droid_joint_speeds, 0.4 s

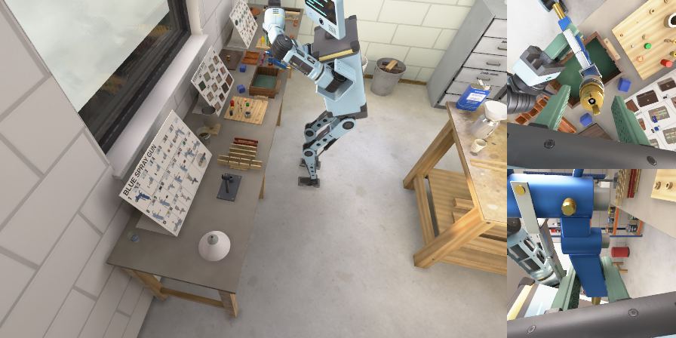R joints 44 40 -27 127 113 -54 -156, 360 -53 1045, -7 99 -8, 25 -6 -97, 28. L joints 138 -1 -83 75 112 -101 -154, 439 -73 1184, 1 -1 -100, 80 60 0, 56. Torso joints 439. Base. Camera 255 1608 2079, 10 -60 -79, -98 -18 1

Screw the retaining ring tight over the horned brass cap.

[0.00, 0.00, 0.00, 0.00, 0.00, 0.00, 0.00, 1.00, 0.06, -0.03, 0.05, -0.10, 0.03, -0.08, -0.03, 0.49, 0.000, 0.000, 0.000, 0.000]
